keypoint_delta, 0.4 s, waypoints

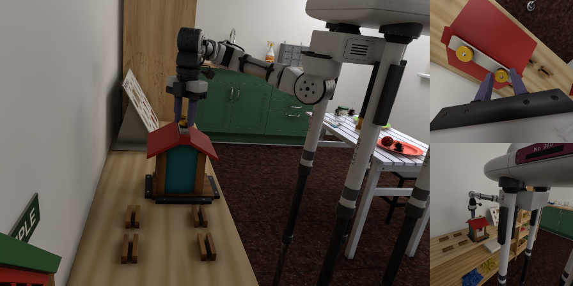R -58 281 915, 0 100 -1, 84 -1 -54, 37. Base. Camera 528, 4 35 94, 99 -11 0

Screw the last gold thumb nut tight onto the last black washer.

R500501500531500480469500520 B500500500
